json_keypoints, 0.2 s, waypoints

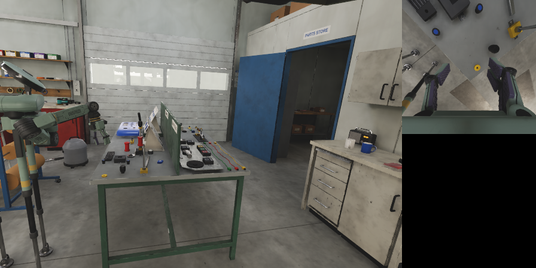R 549 -213 197, 20 -13 -97, 61 -76 23, 80. Base. Camera 422 -1742 629, 49 84 -23, 87 -50 6
{"arm": {"points": [525.3, -197.2, 313.5, 519.1, -174.5, 185.6, 579.7, -250.7, 208.2]}, "base": [0.0, 0.0, 0.000]}

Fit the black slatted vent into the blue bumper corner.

{"arm": {"points": [544.5, -92.3, 291.7, 539.4, -73.6, 163.2, 616.6, -130.8, 190.7]}}
